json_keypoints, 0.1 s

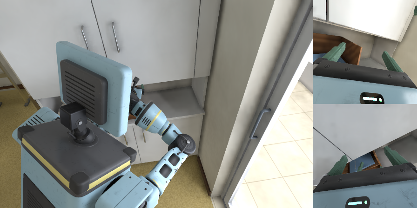R 534 172 415, 70 65 -30, 60 -76 -25, 110. L 550 230 271, 97 10 20, 10 -99 1, 110. Camera -34 -489 1108, 54 46 -70, 60 -79 -6
{"right": {"points": [450.0, 94.2, 451.1, 494.7, 221.6, 431.4, 573.0, 122.9, 399.4]}, "left": {"points": [433.5, 218.3, 247.5, 557.0, 165.7, 271.7, 543.8, 295.0, 271.0]}}

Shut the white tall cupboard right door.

{"done": true}
